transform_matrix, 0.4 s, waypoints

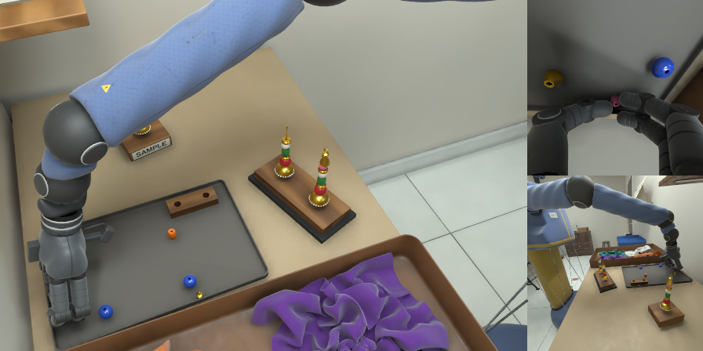R 1096 -124 12, 24 30 -92, -44 88 17, 7, tips 0 -15 159, 15 15 160, -15 14 160. Base. Camera 807 324 820, -9 -66 -75, -99 13 1
matrix: -0.863 -0.443 0.243 1.096 -0.368 0.881 0.298 -0.124 -0.346 0.167 -0.923 0.012; gripper: 0.007; thumb: 0.000 -0.015 0.159; index: 0.015 0.015 0.160; middle: -0.015 0.014 0.160
base: 0.000 0.000 0.000

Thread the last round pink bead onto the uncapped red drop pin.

matrix: -0.863 -0.443 0.243 1.096 -0.368 0.881 0.298 -0.124 -0.346 0.168 -0.923 0.012; gripper: 0.003; thumb: 0.000 -0.014 0.158; index: 0.015 0.012 0.159; middle: -0.015 0.009 0.159
